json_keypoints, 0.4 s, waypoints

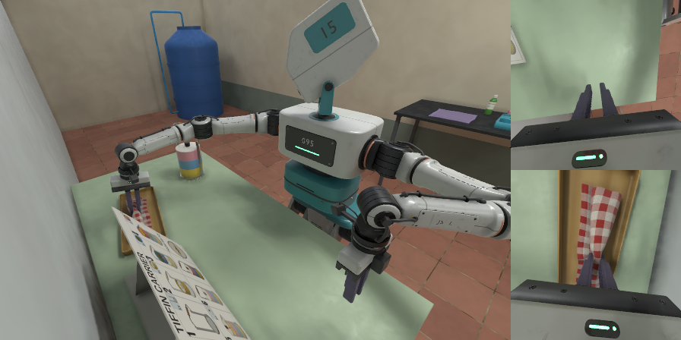R 636 -454 38, 13 -3 -99, 96 -25 13, 13. L 380 329 118, 0 0 -100, -100 7 0, 20. Base. Camera 778 439 666, -57 -64 -51, -74 67 -2
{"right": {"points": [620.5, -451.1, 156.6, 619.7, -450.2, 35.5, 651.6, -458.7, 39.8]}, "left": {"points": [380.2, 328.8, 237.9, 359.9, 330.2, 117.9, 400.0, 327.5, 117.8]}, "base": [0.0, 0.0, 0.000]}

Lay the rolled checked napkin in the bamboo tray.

{"right": {"points": [607.7, -446.6, 148.7, 609.9, -447.0, 27.9, 637.3, -454.3, 31.8]}, "left": {"points": [380.3, 328.9, 238.1, 360.0, 330.2, 118.1, 400.0, 327.5, 118.1]}, "base": [-0.1, 0.0, 0.000]}
